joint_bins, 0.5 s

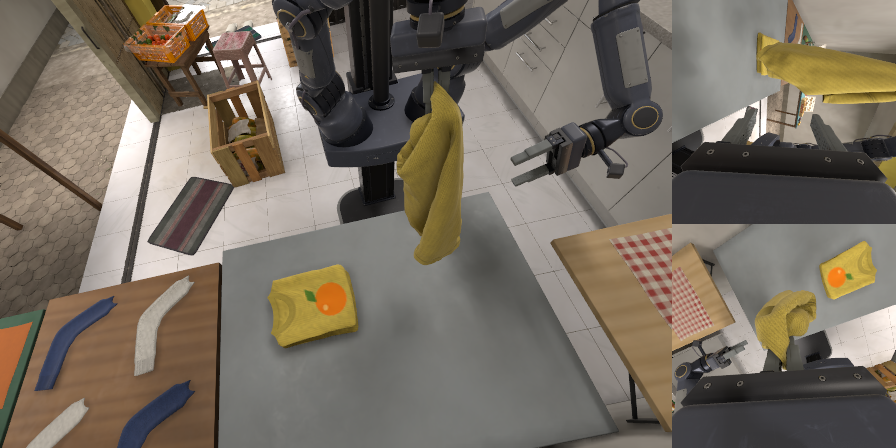R joints -31 34 9 38 -26 109 49, 498 -57 572, 16 6 -98, -34 -93 -11, 6. L joints 27 33 9 92 43 79 -36, 475 175 315, 0 -94 -34, 0 -34 94, 79. Torso joints 572. Base. Camera 866 -241 911, -53 -1 -85, 20 97 -14

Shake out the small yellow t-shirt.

125 126 117 129 135 127 193 17 128 128 128 128 128 128 128 183 128 128 128 128
